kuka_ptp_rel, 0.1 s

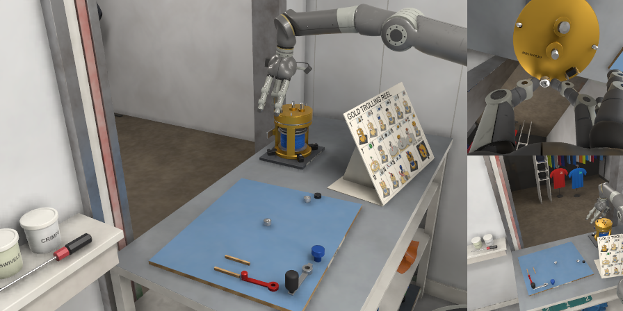R joints 4 71 -10 27 -16 87 -136, 870 -90 1007, 15 -2 -99, -21 98 -5, 20, tips 0 -23 175, 30 117 163, 0 20 178, -30 117 163. Torso joints 818. Base. Camera 98 1320 1522, 52 -75 -41, -83 -56 -4

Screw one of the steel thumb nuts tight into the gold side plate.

GRIP(17.7)
SET_thumb({thumb_x 0.0, thumb_y -3.7, thumb_z 0.5})
SET_middle({middle_x 0.0, middle_y 1.8, middle_z 0.2})
